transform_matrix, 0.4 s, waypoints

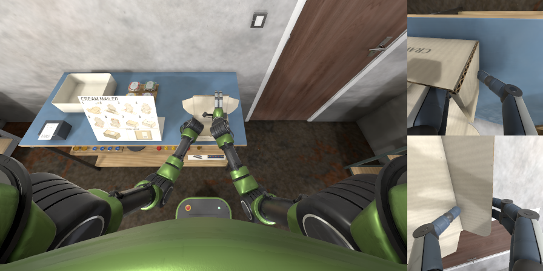R 686 -79 1056, 98 0 21, -21 1 98, 52, tips 0 -35 145, 12 34 146, -12 33 146. L 581 69 825, 35 -21 -91, 11 98 -18, 4, tips 0 10 144, 12 -11 145, -12 -10 145. Base. Head 0 62. Camera 98 0 1696, 47 0 -88, 0 -100 0
right matrix: 0.006 -0.208 0.978 0.686 1.000 0.006 -0.005 -0.079 -0.005 0.978 0.208 1.056; gripper: 0.052; thumb: 0.000 -0.035 0.145; index: 0.012 0.034 0.146; middle: -0.012 0.033 0.146
left matrix: -0.932 0.109 0.345 0.581 0.036 0.977 -0.209 0.069 -0.360 -0.183 -0.915 0.825; gripper: 0.004; thumb: 0.000 0.010 0.144; index: 0.012 -0.011 0.145; middle: -0.012 -0.010 0.145
base: 0.000 0.000 0.000
head: 0.001 1.081

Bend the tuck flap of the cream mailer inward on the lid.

right matrix: -0.002 -0.105 0.995 0.659 1.000 -0.004 0.001 -0.079 0.004 0.995 0.105 1.087; gripper: 0.045; thumb: 0.000 -0.031 0.145; index: 0.012 0.031 0.146; middle: -0.012 0.030 0.146
left matrix: -0.932 0.101 0.348 0.581 0.028 0.978 -0.208 0.069 -0.362 -0.184 -0.914 0.825; gripper: 0.000; thumb: 0.000 -0.007 0.135; index: 0.012 0.005 0.138; middle: -0.012 0.009 0.136
